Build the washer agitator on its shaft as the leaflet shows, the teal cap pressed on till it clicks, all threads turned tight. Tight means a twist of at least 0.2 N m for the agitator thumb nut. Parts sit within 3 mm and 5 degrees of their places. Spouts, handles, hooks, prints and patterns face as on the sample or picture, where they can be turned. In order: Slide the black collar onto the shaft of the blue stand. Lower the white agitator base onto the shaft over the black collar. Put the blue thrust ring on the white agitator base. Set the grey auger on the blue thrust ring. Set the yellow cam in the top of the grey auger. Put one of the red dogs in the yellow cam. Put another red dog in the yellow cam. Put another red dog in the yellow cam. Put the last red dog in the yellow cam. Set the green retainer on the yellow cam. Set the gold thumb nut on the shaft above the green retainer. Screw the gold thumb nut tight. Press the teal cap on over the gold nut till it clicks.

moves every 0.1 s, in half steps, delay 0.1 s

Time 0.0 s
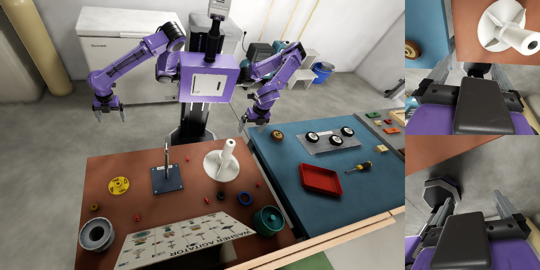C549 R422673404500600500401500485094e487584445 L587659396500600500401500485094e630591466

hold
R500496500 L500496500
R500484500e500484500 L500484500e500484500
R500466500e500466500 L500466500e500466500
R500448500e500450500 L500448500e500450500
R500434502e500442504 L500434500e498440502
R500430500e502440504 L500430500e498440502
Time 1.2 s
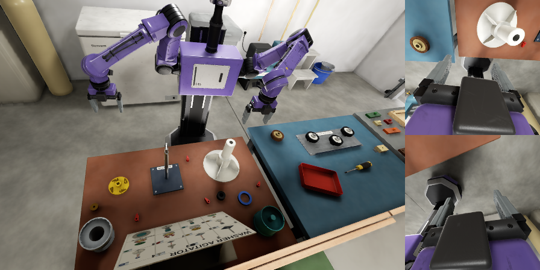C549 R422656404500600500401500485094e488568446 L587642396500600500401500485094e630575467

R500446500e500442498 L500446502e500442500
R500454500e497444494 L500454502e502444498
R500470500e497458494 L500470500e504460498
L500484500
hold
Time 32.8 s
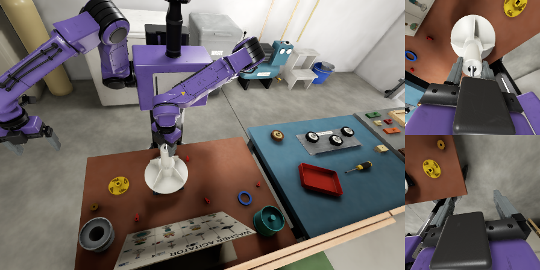C549 R390646338500600500404500472094e449556388 L493652351500600499419501559044e556571401

hold
hold
hold
hold
L501500502500500500518
hold
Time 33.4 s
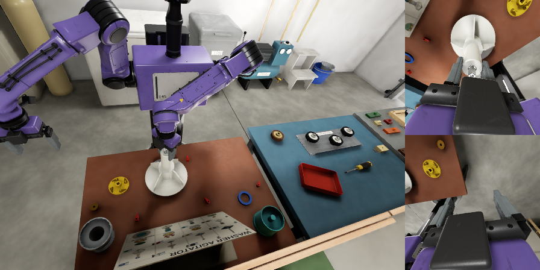C549 R390646338500600500404500472094e449556388 L493657351500600500419501559044e555572400

hold
hold
hold
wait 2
Le508510494
Le523528481
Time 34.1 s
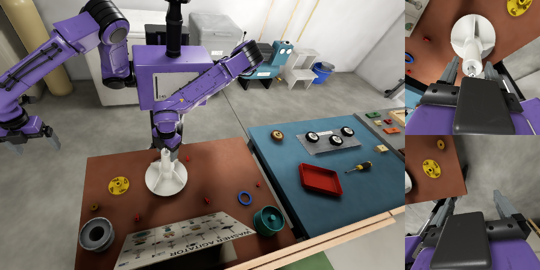C549 R390646338500600500404500472094e449556388 L493657351500600499419501559062e555572400

Le541550467
Le551568459
Le554582455
L500500500500500500500e550592456
Le542596461
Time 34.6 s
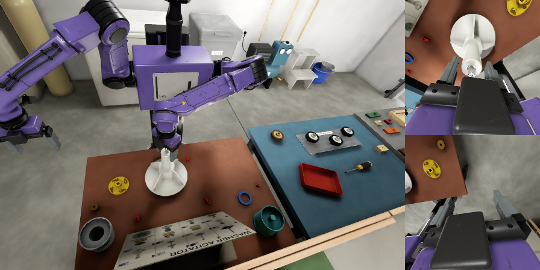C549 R390646338500600500404500472094e449556388 L493657351500600500419500559062e562581394

Le535600465
L500500498e523588473
Le514560483
hold
hold
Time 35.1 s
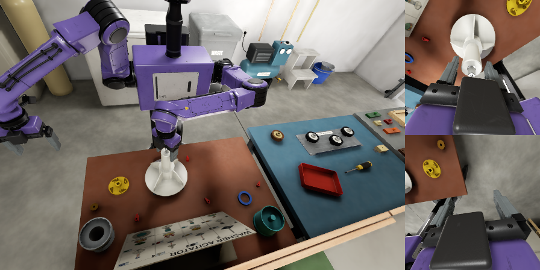C549 R390646338500600500404500472094e449556388 L493657351501600500419500559062e569598388

L500500500
hold
hold
L500472500500500500527
L500440500
L500406500e492452515
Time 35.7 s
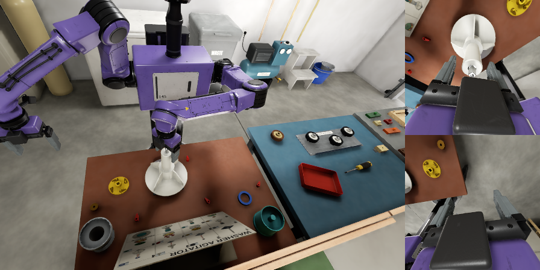C549 R390646338500600500404500472094e449556388 L493656351501600500419501559087e569599388

L504394501e495448519
L523412508495500503500e523460524
L548444514490498508500e559478529
L577496523485496511500e603514535
L601538526482496514500
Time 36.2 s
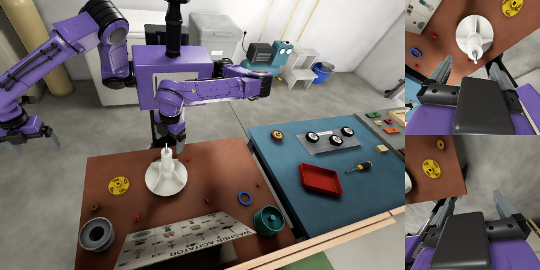C549 R390646338500600500404500472094e449556388 L497640352498600497419501559089e571591391

L615570527480496516500
L620582523477496517500e647580574
L622586515477496517500e636590586
L623586503477496517500e624592600
L626584489476496515500e606590608
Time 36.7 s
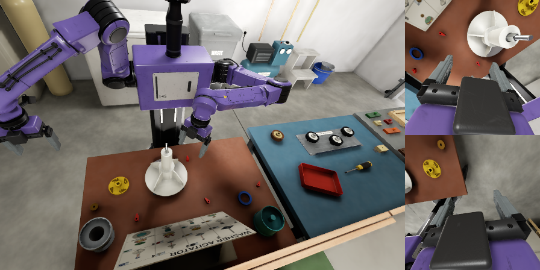C549 R390645338500600500404500472094e449556388 L517651356489598484417500557089e598602403

L627580475476494515500e588586612
L626576462476494515500e574578612
Re502500500 L627574452476494515500e556568608
L628574448476496513500
L628572444474496512500
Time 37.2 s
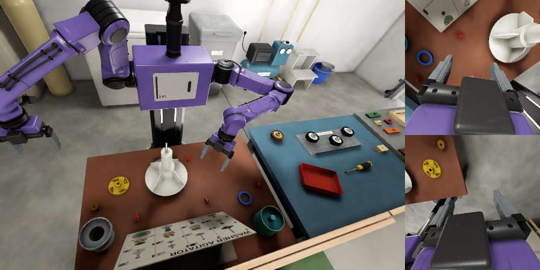C549 R390646338500600500404500472094e449556388 L543668350478592466416499554089e616619424

L628572444474494512500
L627572444474494514500
L627572444476494515500
L627570444476494515500
L622570445476494513500e501532529
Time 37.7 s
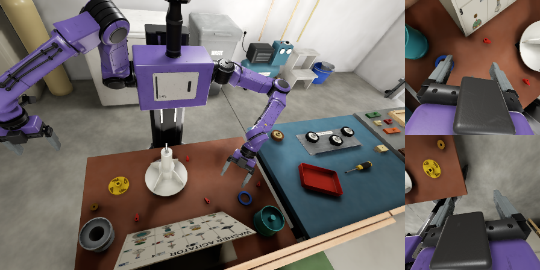C549 R390645338500600500404500472094e449556388 L568682339471582452414500551089e621626440

L615570449476494513500e498532516
L585570461481496510500
L556564474
L526546486
hold
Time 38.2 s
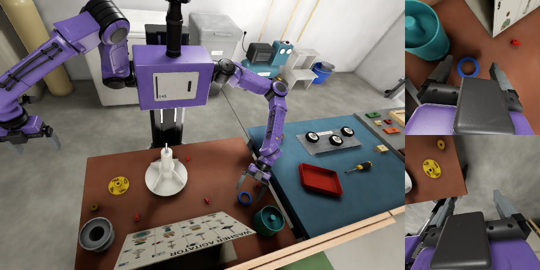C549 R391645338500600500404500472094e449556388 L586696331467574441413500549089e620631443

L502510499
hold
L500502500
hold
hold
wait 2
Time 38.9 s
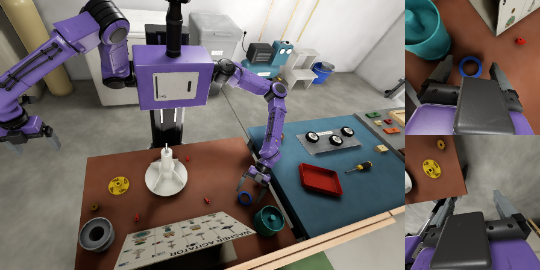C549 R390646338500600500404500472094e449556388 L587698331467573441413500549089e620633442

L498498500
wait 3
L500516500
L500530500
L502544500
L500544500
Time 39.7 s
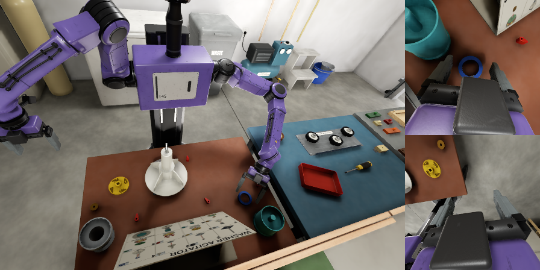C549 R390646338500600500404500472094e449556388 L587700331467573441413500549089e620633442

L500534500
hold
hold
hold
hold
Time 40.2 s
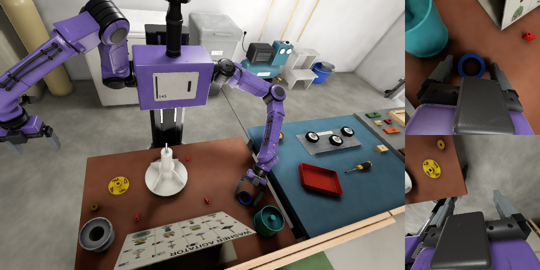C549 R390646338500600500404500472094e449556388 L587705331467573441413500549089e619635441

L500500500500500500460
L500500500500500500460
L500498500500500500460
L500498500500500500490
L500498500500500500490
L500500500500500500490
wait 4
L496472501
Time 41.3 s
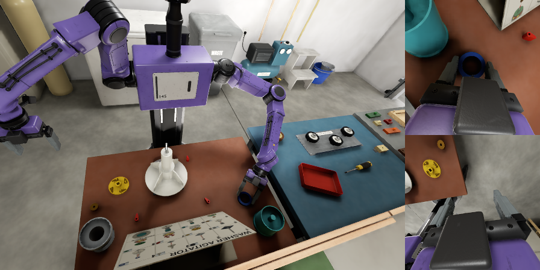C549 R390646338500600500404500472094e449556388 L587706331467573441413500549063e619635440

L487444503
L463414508e509474521
L439400514e508476518
L413392518e507474514
L403390520
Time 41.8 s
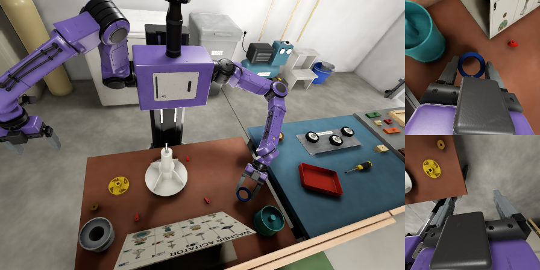C549 R390646338500600500404500472094e449556388 L581693332467573441413500549063e620632443

L396388520
L394390522
L394390522
L394390522
L394390522e493478459
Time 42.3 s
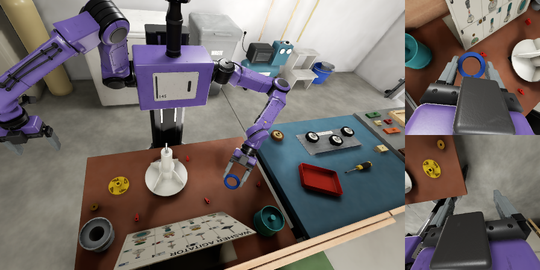C549 R390646338500600500404500472094e449556388 L561672336467573441413500548063e621626442

L394390522
L394390522
L394390522
L394390522
L392394523e469452425
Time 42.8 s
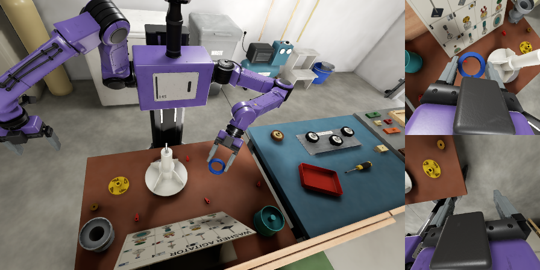C549 R390645338500600500404500472094e449557388 L540650340467573441413500549063e619620432

L387402524
L379412524
L370432527
L362452529e423440408
L355472529e415444410
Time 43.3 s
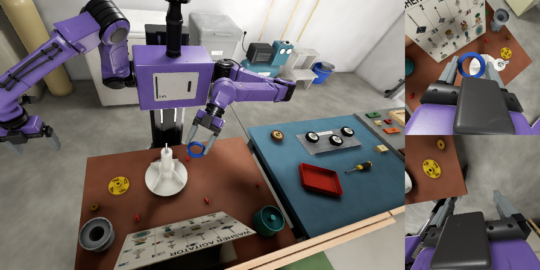C549 R390645338500600500404500472094e449556388 L517633345467573441413500548063e610609416

L359488530e407454414
L385514524e422472432
L418536517e442492451
L454558510e472516471
L480570506e486534480
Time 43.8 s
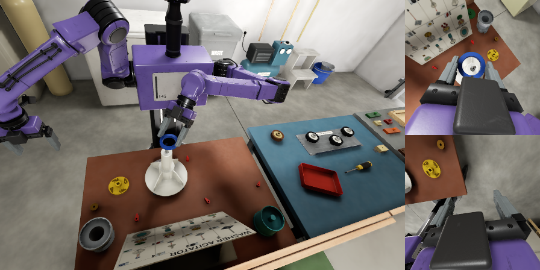C549 R390646338500600500404500472094e449556388 L494633349467574441413500548063e595601401

L493572502
L498564501
L500544502
L500526502
hold
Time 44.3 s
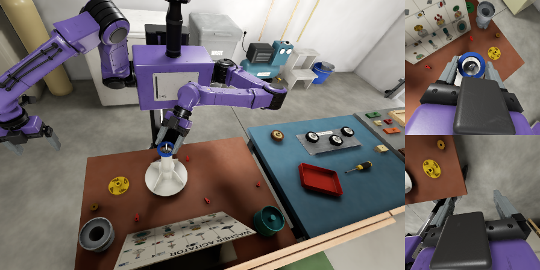C549 R390646338500600500404500472094e449556388 L493645350467573441413500549063e593607398

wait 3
L500500500
hold
hold
L502512500
L501526502
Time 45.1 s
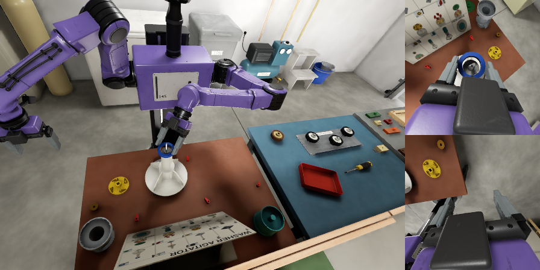C549 R390646338500600500404500472094e449556388 L493646350467573441413500549063e593607398

L501542502
L501556502e503534497
L500578500e503548495
L500596500e501560494
L500606500e498564493
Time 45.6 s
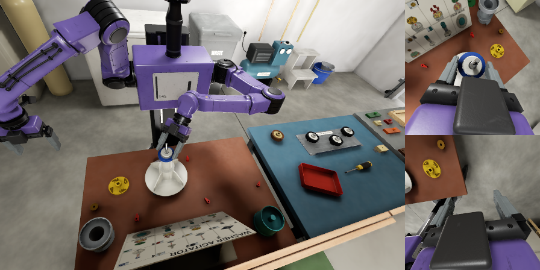C549 R390646338500600500404500472094e449556388 L493656350467573441413500549063e594612397

L500604500e499564498
L500586500
L500566500
L500540500
hold
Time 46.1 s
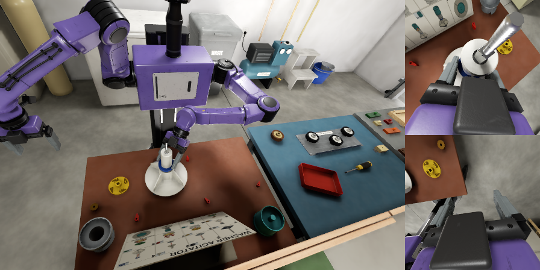C549 R390645338500600500404500472094e449556388 L493674350467573441413500549063e593623397

hold
hold
hold
L500500500500500500518
hold
hold
